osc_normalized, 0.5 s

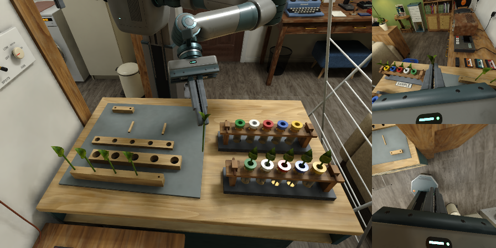R 373 -141 1259, 0 0 -100, 0 -100 0, 4. L 645 604 1114, 66 47 -58, 59 -81 1, 4. Base. Camera 998 744 1485, -62 -33 -71, -43 90 -5

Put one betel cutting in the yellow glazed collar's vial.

[0.000, 0.000, 0.000, 0.000, 0.000, 0.000, 0.89, -0.508, 0.537, 0.044, 0.014, 0.002, 0.433, 0.90, 0.000, 0.000, 0.000]
